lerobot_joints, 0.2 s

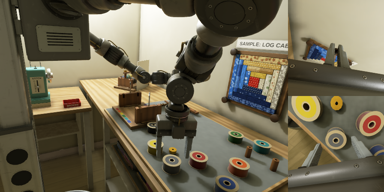R joints 82 71 -123 127 -58 -25 -102, 301 -425 873, 0 0 -100, 87 -49 0, 76. L joints 57 4 -100 45 34 -10 5, 777 -30 982, 87 -50 0, 17 29 94, 8. Torso joints 828. Base. Camera -32 -771 1206, 51 80 -31, 85 -52 4
{"right_j1.pos": 82.5, "right_j2.pos": 71.1, "right_j3.pos": -122.6, "right_j4.pos": 126.9, "right_j5.pos": -57.7, "right_j6.pos": -24.8, "right_j7.pos": -101.5, "right_grip.pos": 69, "left_j1.pos": 57.4, "left_j2.pos": 3.6, "left_j3.pos": -99.9, "left_j4.pos": 45.3, "left_j5.pos": 34.3, "left_j6.pos": -9.9, "left_j7.pos": 4.8, "left_grip.pos": 8, "t1.pos": 827.9, "forward.pos": 0.0, "left.pos": 0.0, "turn_left.pos": 0.0}

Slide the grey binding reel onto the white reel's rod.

{"right_j1.pos": 82.6, "right_j2.pos": 71.1, "right_j3.pos": -122.5, "right_j4.pos": 126.8, "right_j5.pos": -57.8, "right_j6.pos": -24.7, "right_j7.pos": -101.5, "right_grip.pos": 70, "left_j1.pos": 57.3, "left_j2.pos": 3.6, "left_j3.pos": -99.8, "left_j4.pos": 45.3, "left_j5.pos": 34.2, "left_j6.pos": -9.9, "left_j7.pos": 5.0, "left_grip.pos": 0, "t1.pos": 827.9, "forward.pos": 0.0, "left.pos": 0.0, "turn_left.pos": 0.0}
